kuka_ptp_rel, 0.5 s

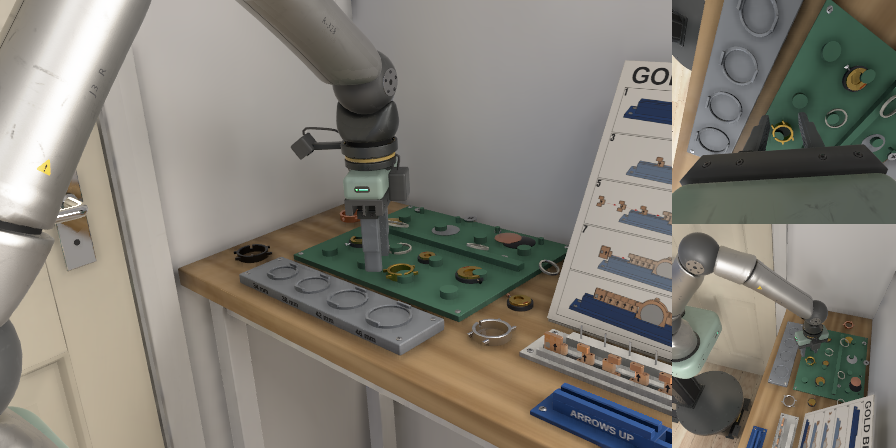R joints -2 32 8 98 -6 51 69, 565 79 29, 0 0 -100, 83 55 0, 41. Torso joints 486. Camera -36 -548 404, 61 71 -35, 73 -67 -9

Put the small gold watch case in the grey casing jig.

PTP_REL {A1 2.71, A2 0.21, A3 2.88, A4 -0.67, A5 -1.95, A6 0.78, A7 -12.25}
GRIP(54.1)
